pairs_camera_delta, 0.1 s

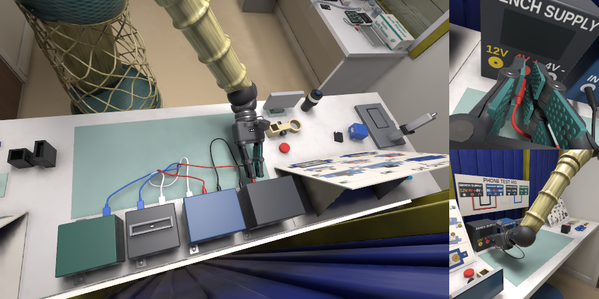R 85 64 626, 15 99 -2, -95 14 -28, 10. Base. Camera 1426, 20 -44 -88

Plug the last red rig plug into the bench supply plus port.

position x=+2 y=+5 z=-3 grip=-10 | base forward=+0 left=+0 turn_left=+0.0
